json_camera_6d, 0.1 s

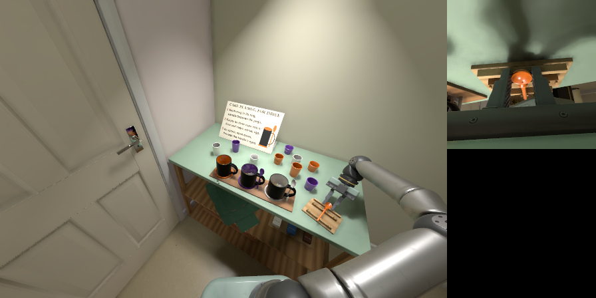R 494 260 697, -46 86 22, 63 48 -60, 26. Camera 668, 0 -78 -63
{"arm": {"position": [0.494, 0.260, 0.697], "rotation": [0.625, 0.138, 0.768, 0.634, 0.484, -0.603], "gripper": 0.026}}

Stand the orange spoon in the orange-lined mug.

{"arm": {"position": [0.494, 0.260, 0.697], "rotation": [0.626, 0.137, 0.767, 0.633, 0.484, -0.604], "gripper": 0.000}}
